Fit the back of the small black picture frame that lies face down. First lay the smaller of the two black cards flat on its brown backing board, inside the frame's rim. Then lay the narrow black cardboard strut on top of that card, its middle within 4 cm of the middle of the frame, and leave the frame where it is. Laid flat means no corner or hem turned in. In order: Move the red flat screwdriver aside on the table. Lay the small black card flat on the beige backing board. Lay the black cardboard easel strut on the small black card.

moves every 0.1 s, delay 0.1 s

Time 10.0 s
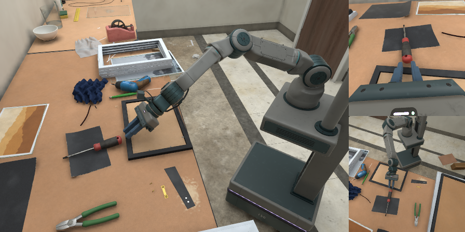C541 R455667417425559470463500593004e564610489

hold
hold
R497484499500500501540
R493471497499499502540
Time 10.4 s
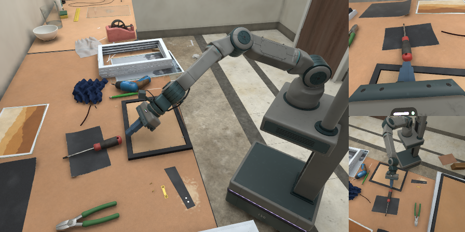C541 R456666418425559470463500593000e565609490

R483474493499499502540
R474493490499499502516
R471513488499499502500
R476523490499499502500
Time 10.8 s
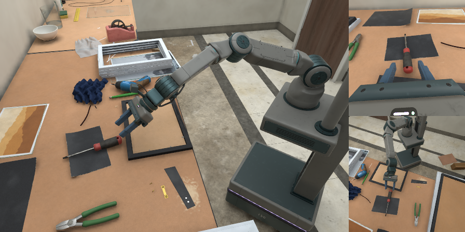C541 R448659414424557468461500592056e564613486

R483527494499499502500
R489526496499499502500
R494520498
R497514499
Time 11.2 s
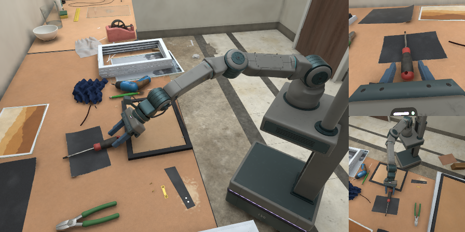C541 R442670412424555466460501592056e561627478

R499508499
R500502500500500501500
hold
hold
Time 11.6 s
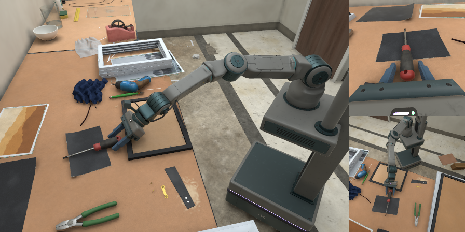C541 R441673412423554466460500592056e561630477

R500500500
hold
R500500500500500500460
R500500500500500500460
R500499500500500500460
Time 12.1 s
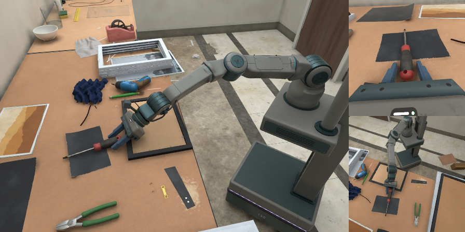C541 R441673412423554466460500592034e561630477

R500499500500500500490
R501500500500500500490
R501500500500500500490
R500492500501501498500
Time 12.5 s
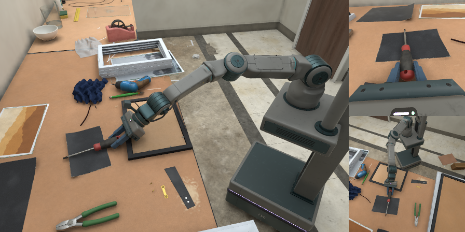C541 R441673412423554466460500592033e561630477

R500479499502502496500
R502469502503503494500
R502467511503503494500
R501477515502504493500
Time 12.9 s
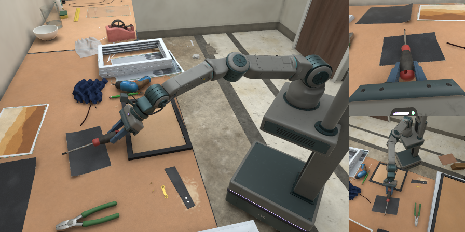C541 R442664412426560470463500593033e562628473

R500493513502504493500
R501503505502503495500
R500504501
hold
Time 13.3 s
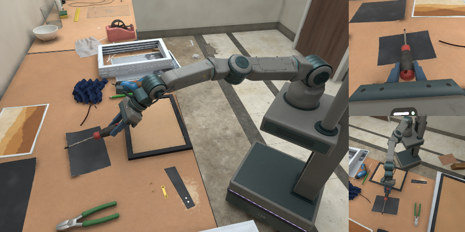C541 R442661416430567475467500594033e563627468

R500500500500500500500
hold
hold
hold
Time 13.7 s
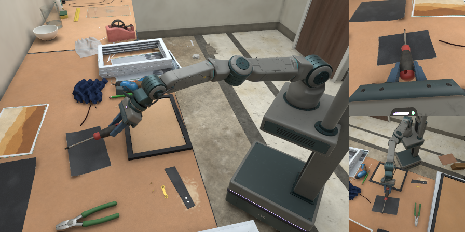C541 R442662416430567476467500594033e563628467

hold
hold
R500498501
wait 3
R503500493500505500500
